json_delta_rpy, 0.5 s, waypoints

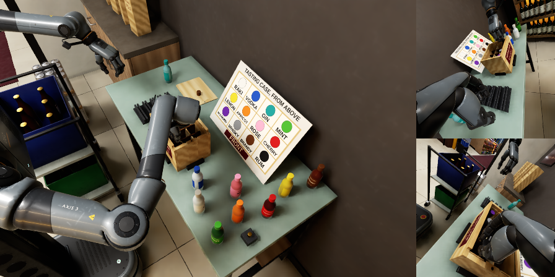R 563 -117 166, 0 -8 -100, 8 99 -8, 11, tips 17 32 123, 24 58 124, 6 61 124, -13 42 57. L 501 302 224, 0 0 -100, -67 75 0, 34, tips 17 -21 123, 26 -72 124, 6 -72 124, -13 -40 66. Base. Camera 314 -704 911, 35 53 -77, 83 -56 -1

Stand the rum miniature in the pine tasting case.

{"right": {"position": {"x": 0.3, "y": 3.8, "z": -27.5}, "rotation": {"roll": -10.6, "pitch": 0.7, "yaw": -0.3}, "grip": 0.00, "thumb": {"thumb_x": 1.9, "thumb_y": 18.4, "thumb_z": -6.3}, "index": {"index_x": -0.9, "index_y": -7.9, "index_z": -3.0}, "middle": {"middle_x": 0.0, "middle_y": -10.0, "middle_z": -4.1}, "ring": {"ring_x": 0.2, "ring_y": -0.3, "ring_z": 0.7}}, "left": {"position": {"x": -0.1, "y": 0.6, "z": -0.2}, "rotation": {"roll": -0.1, "pitch": 0.0, "yaw": 0.0}, "thumb": {"thumb_x": 0.1, "thumb_y": -0.4, "thumb_z": 0.0}, "index": {"index_x": -0.1, "index_y": -0.1, "index_z": 0.0}, "middle": {"middle_x": 0.0, "middle_y": -0.1, "middle_z": 0.0}, "ring": {"ring_x": -0.2, "ring_y": 0.3, "ring_z": -0.2}}}
